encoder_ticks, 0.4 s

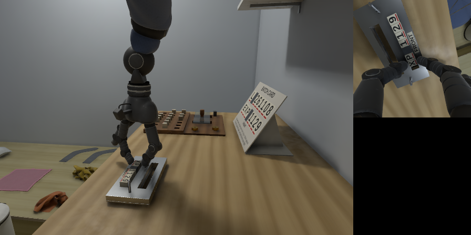R joints 93 111 -128 125 -61 -17 32, 248 -634 844, -1 6 -100, 40 91 5, 68, tips 0 -22 177, 15 20 178, -15 118 160. Torso joints 835. Base. Camera -298 -848 1122, 94 18 -27, 19 -98 -1
3107,3316,591,3473,1359,1849,2417,68,0,-22,177,15,20,178,-15,118,160,835,0,0,2048

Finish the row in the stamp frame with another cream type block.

3116,3295,657,3480,1291,1885,2465,71,0,-24,176,15,20,178,-15,119,160,834,0,0,2049
